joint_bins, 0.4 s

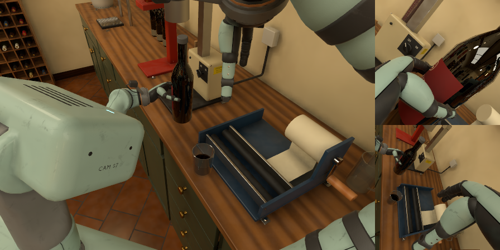R joints 166 78 -80 101 -116 144 -173, 292 -179 477, 0 0 -100, 100 0 0, 81, tips 13 -10 103, 18 89 104, 3 90 105. L joints 57 17 -5 77 96 -56 58, 655 19 178, -9 -100 -1, -100 9 0, 65, tips 9 -3 104, 17 -82 106, 3 -80 105. Torso joints 204. Camera -10 -206 646, 72 22 -66, 29 -96 -1

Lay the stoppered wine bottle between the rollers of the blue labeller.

128 128 128 128 128 128 128 255 128 128 128 128 128 128 128 128 128 154 137 112 131 120 112 148 158 129 128 127 128 128 128 128 128 128 128
